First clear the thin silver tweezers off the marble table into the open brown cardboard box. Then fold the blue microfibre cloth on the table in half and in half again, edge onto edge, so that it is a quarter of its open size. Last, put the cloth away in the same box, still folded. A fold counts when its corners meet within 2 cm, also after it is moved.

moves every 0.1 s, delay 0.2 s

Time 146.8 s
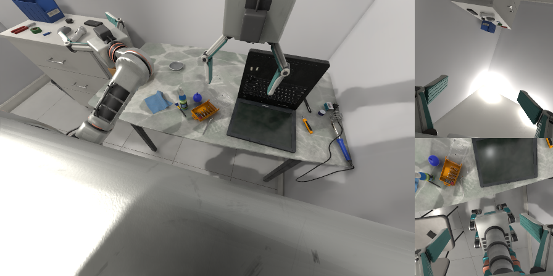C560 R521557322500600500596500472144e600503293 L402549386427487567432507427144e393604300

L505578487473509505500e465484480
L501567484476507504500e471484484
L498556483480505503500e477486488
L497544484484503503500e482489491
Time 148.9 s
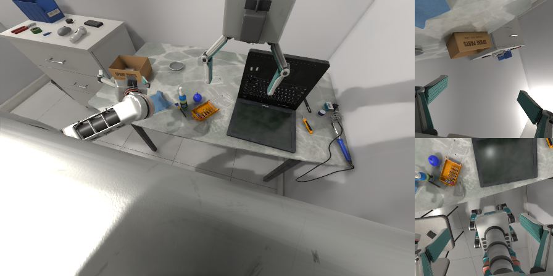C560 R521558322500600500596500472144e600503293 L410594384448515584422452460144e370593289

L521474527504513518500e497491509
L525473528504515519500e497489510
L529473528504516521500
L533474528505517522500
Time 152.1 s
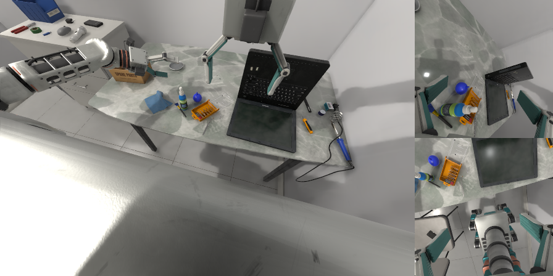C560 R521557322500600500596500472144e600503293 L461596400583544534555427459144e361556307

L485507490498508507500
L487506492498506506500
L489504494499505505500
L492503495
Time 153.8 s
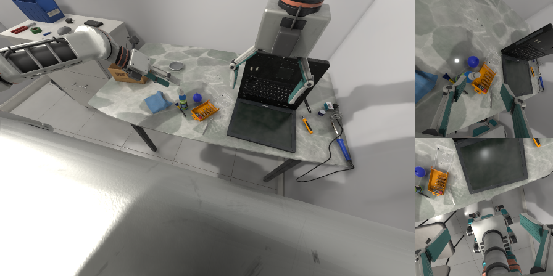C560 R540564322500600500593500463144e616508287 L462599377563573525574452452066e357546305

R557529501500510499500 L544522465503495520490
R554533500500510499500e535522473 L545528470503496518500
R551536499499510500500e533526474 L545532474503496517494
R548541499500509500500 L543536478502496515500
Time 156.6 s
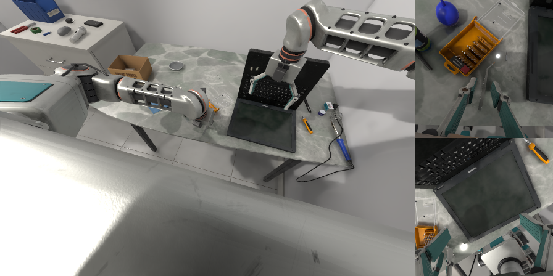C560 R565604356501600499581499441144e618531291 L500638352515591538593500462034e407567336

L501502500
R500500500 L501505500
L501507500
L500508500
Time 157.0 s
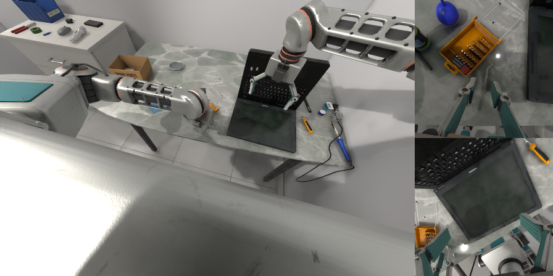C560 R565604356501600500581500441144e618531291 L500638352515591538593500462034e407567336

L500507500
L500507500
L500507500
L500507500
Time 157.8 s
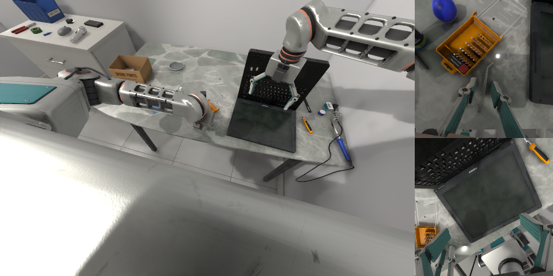C560 R565604356501600500581500441144e618532291 L500642353516591538592500462033e407569335

hold
hold
L500501501
L500501501500500500466
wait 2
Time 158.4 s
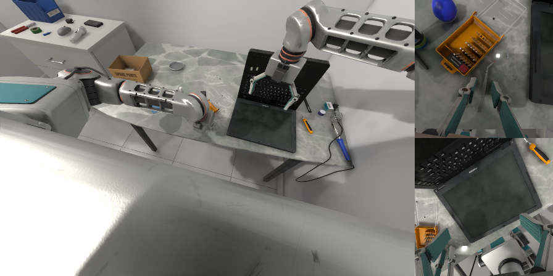C560 R565604356501600500581500441144e618531291 L500642352515591538593500462034e407569335

L500501500
hold
hold
hold
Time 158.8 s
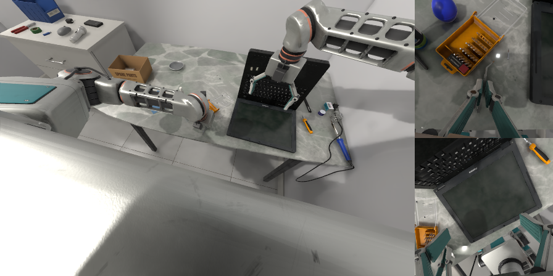C560 R565604356501600500581500441144e618531291 L500642352515591538593500462007e407569335

L500497500
L500493500
L500485500
L500479500
L500473500
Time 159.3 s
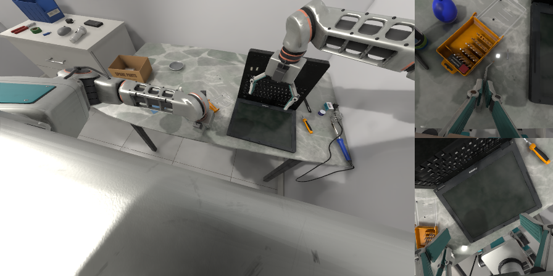C560 R565604356501600500581500441144e618532291 L500641352515591538593500462007e407569335

L500472500
L500480500
hold
L500498500
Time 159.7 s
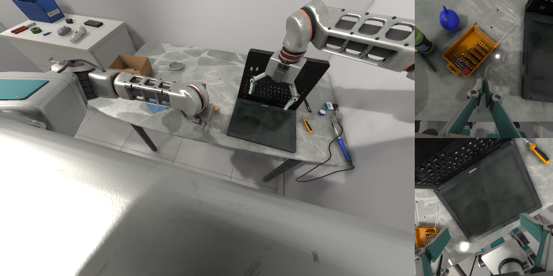C560 R565604356501600500581500441144e618531291 L500632352516591538592500462007e407565337

hold
hold
L495493503
L488486507
L478474514
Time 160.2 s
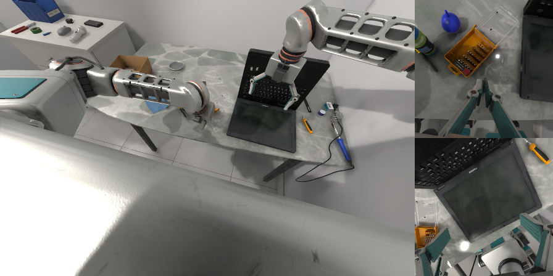C560 R565604356501600500581500441144e618532291 L500631352515591538593500462007e407563337

L470466518
L464459522500499500500
L460457523499498500500
L458456525500497500500
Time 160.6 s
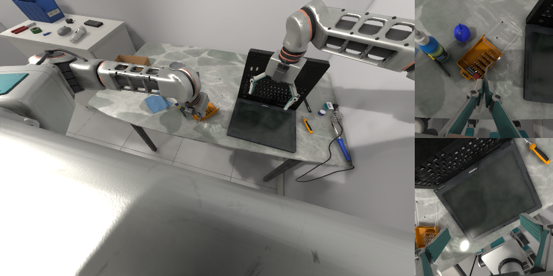C560 R565604356501600500581500441144e618532291 L493622357516591538592500462007e400558336

L457457526500496501500
L456459526500496501500
L455459526500496501500
L454461527500496500500
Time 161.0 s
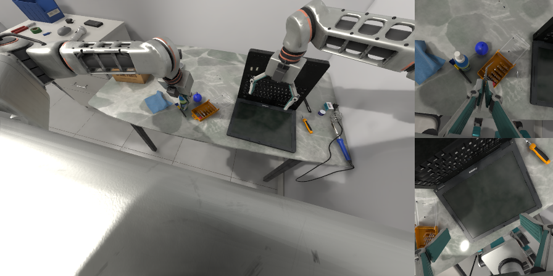C560 R565604356500600500581500441144e618532291 L480609364515591538593500465007e387548332

L454460528500496500500
L454462528
L454462528500497501500
L453464528500496501500
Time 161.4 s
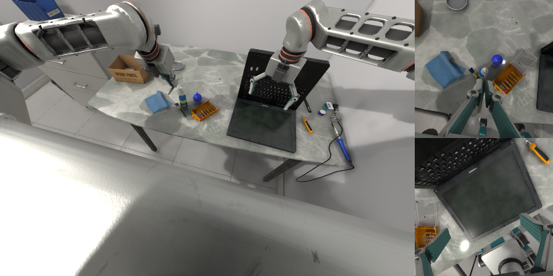C560 R565604356501600500581500441144e618532291 L463593375513591539595500469007e375541325

L452465528500496500500
L452465528500496500500
L451466529500496500500
L450467529500496501500
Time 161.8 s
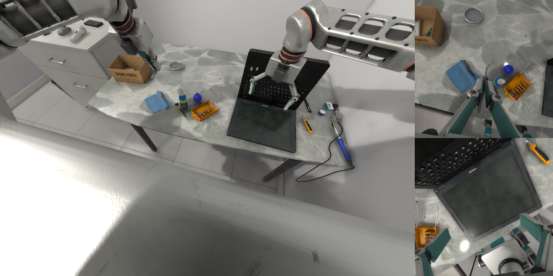C560 R565604356501600500581500441144e618532291 L449582383511591539596500473007e368536319

L450468530500496501500
L450469530501496501500
L450469530501496500500
L449471530501496500500
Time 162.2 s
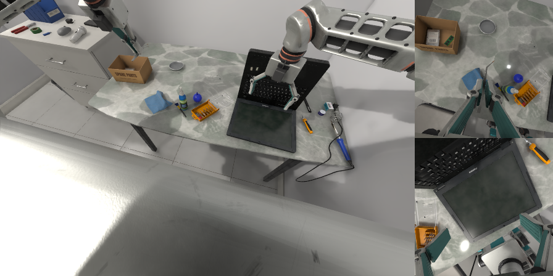C560 R565604356501600500581500441144e618532291 L430569395509592539597500477007e364533315

L448471530500496500500
L448473530500496501500
L448474531501496501500
L448476531501496501500
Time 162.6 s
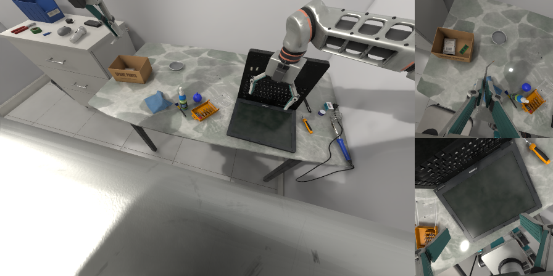C560 R565604356501600500581500441144e618532291 L412559405508592539598499482007e363531314

L447478532501496501500e510489510
L448481531501496501500
L450485530501496501500
L459491525
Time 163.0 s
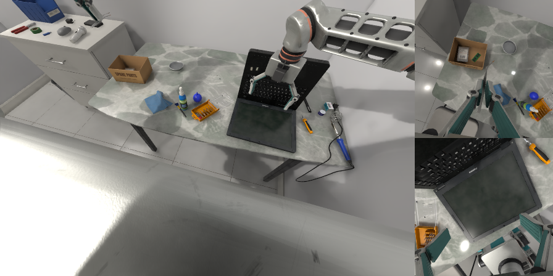C560 R565604356501600500581500441144e618532291 L394551416506592539599499486007e367528317

L469496519501498501500
L482499511
L492500505
hold
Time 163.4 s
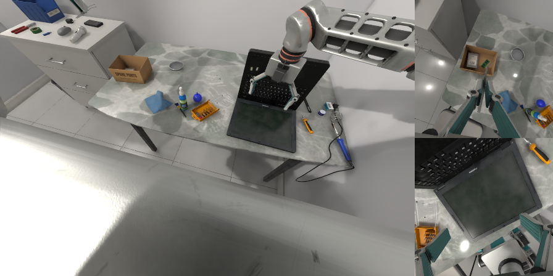C560 R565604356501600500581500441144e618532291 L381548424505592540599499488007e372525322

hold
hold
R500499500 L500502500
L500503500
Re501502500 L500506500e501508502
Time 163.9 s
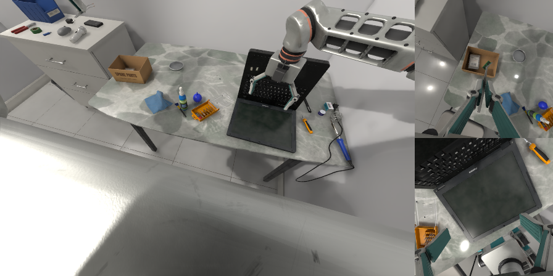C560 R565604356501600500581500441144e618532291 L379548425504591540599500489007e373524322

Re502504501 L500508501e501512503
Re503505501 L500511501e501516504
Re503505502 L501513501e500516503
R501498501e503505502 L501514500e499518503
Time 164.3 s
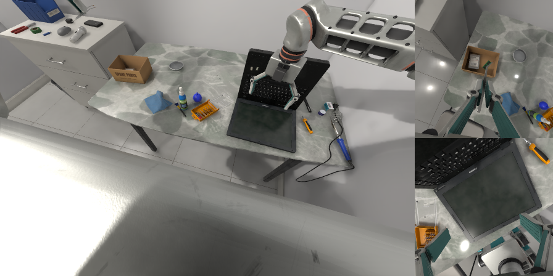C560 R565603356501600500581500441144e618531291 L379549425504591540599500489007e373526323

R500498500e503507502 L500516500e499520503
R500498500e504508503 L500519500e499523504
Re505509504 L500522501499500500500e499525504
Re506511505 L500524500e498528505
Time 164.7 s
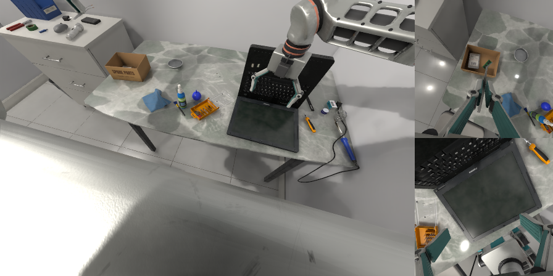C560 R564597354500600500581500441144e618528290 L379548423504591540599500489007e372527321

Re506511506 L501525501e497530505
R500498500e507511506 L500525501e496531505
Re507512507 L500527500e495532505
Re507513507 L500529500499500500500e495533505
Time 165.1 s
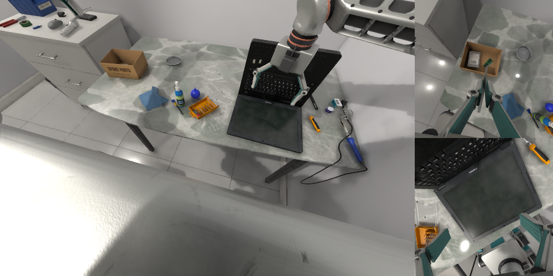C560 R563590350500600500581500441144e619524287 L378549419504592539599500489007e370528318

R500499500500500500500e507512508 L500530501e495533505
Re507512509 L500530501e494533505
Re507513510 L500530500e494534505
Re507514510 L500530500e493534504
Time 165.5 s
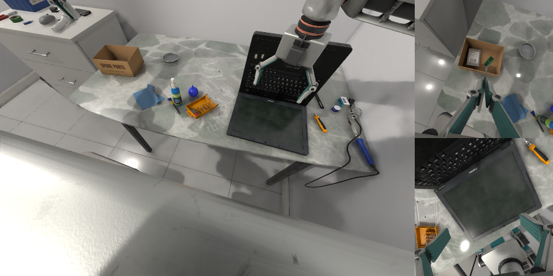C560 R561580343500600501581500441144e620519282 L376550412504592539599500489007e366531313

Re506514511 L500528500e494532504
Re506513511 L500526500e495530505
Re506513511 L500525500e495529505
Re506514511 L500525500499500500500e495530505
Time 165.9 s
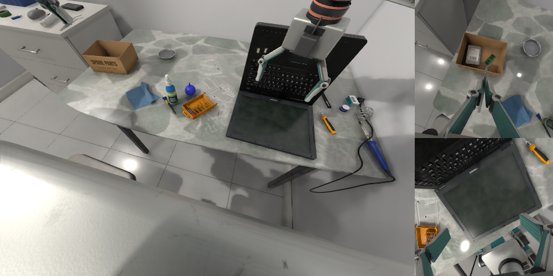C560 R559570335500600501581500441144e620514277 L373550404504592539599500489007e361533306

Re506515512 L500525500e495530505
R500500500e505515513 L500525500e495531505
R500500500e505516513 L500524500500500500500e495532505
R500501500e504516513 L500523500e496533506
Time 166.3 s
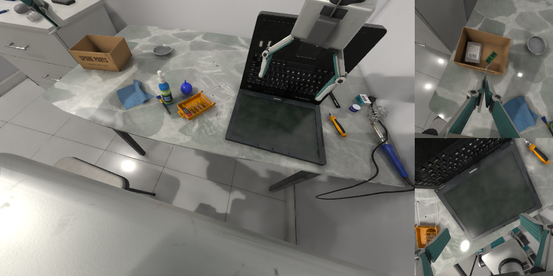C560 R556560326500600501581500441144e620509272 L371549395504592538599500489007e357533299

Re503517513 L500521500e497532506
Re502514511 L500518499e497528505
R500500500e501512509 L499516499e497524503
Re501510507 L499515499e498521502
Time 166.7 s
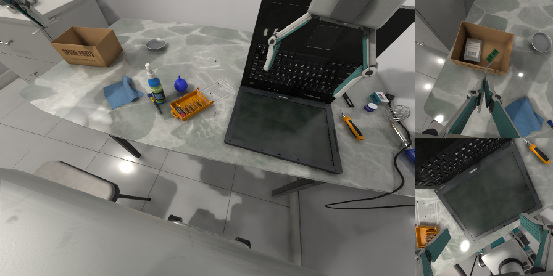C560 R554549317500600501581500441144e619504267 L368545386504592539599500489007e353533292

R499501500e500509506 L500513500501500500500e498518501
R499502500e500508506 L500512500e498516501
Re500507505 L500510499e498513500
L500509500e499511501
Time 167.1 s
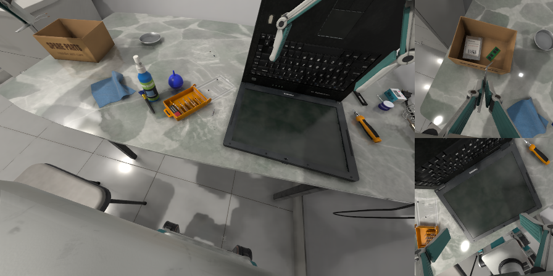C560 R551538309500600501581500441144e618497262 L366540378504592539599500489007e350529285

Le499508500
R500500499
L500501499501500499500
R501504501499500500500
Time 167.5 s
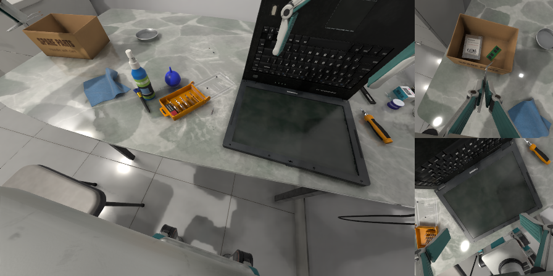C560 R550534306501600501581500441144e617494260 L365538374504592540599500489007e348528282

L500502500
R500501500
hold
hold
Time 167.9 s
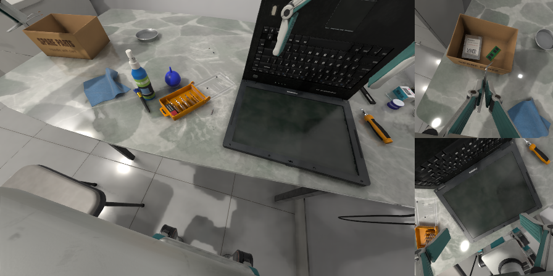C560 R550534306501600500581500441144e617494260 L365538374505591541599500489007e348529281

L497502508
L494503517
L489505531
L486507540500500501500
L483507547
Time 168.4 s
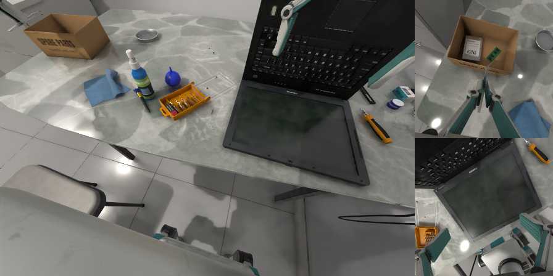C560 R550534306501600500581500441144e617494260 L364538376505591541599499489007e349529283

L482507549
L482509550501499501500
L483514547
L486525539501499502500
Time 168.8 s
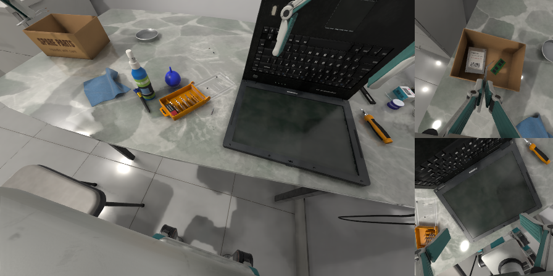C560 R550534306501600500581500441144e617494260 L359540389506592539599499488007e359529296

L489537528
L493547516
L496551507
L498546502
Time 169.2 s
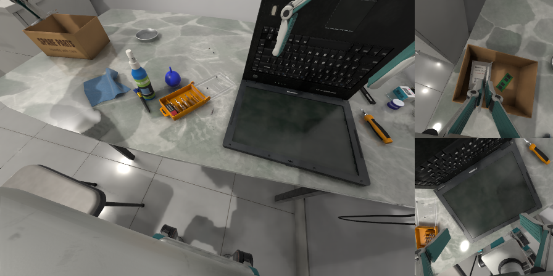C560 R550534306501600500581500441144e616494260 L354548405505592539599499489007e370526307

L500537500
L500528500
L500522500500500500516
L500514500
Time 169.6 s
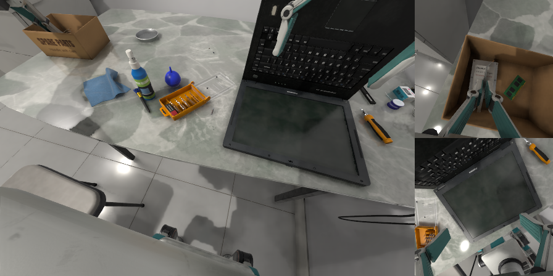C560 R550534306501600500581500441144e617494260 L353564407504592540599501489007e367535304

L500506500
hold
hold
hold
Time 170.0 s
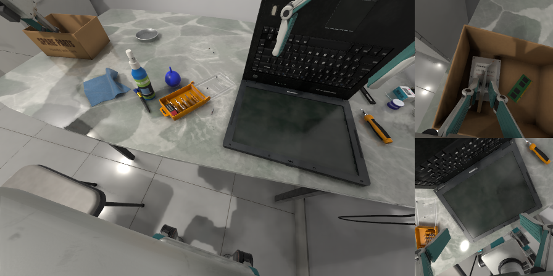C560 R550534306501600500581500441144e617494260 L353569407504591540599501490023e366538302

hold
L500491500
L500480500
L501464499
L504454496500499500500
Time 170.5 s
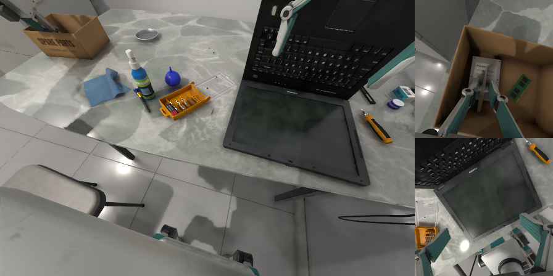C560 R550534306501600500581500441144e617494260 L353569407504592540599501489024e366538302

L510449486497496499500
L517449475495491498503
L525456464492487498500
L530466456491485498500
